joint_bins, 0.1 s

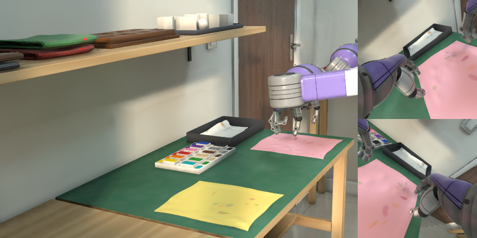R joints 129 50 -104 139 -135 82 -85, 450 -117 74, 4 0 -100, 100 1 4, 44, tips 14 18 124, 24 76 126, 6 76 125, -10 40 66. L joints 118 43 -93 137 43 -92 95, 449 78 74, 4 0 -100, -100 -1 -4, 44, tips 15 -18 124, 24 -76 126, 6 -77 126, -10 -40 66. Torso joints 317. Base. Camera -202 1750 544, 53 -82 -23, -84 -54 -3

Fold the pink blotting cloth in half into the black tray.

128 128 128 128 128 128 128 116 128 128 128 128 128 128 128 128 128 128 128 128 127 128 127 128 127 128 128 117 128 128 128 128 128 128 128 128 128 128 128 128 128 128 128 128
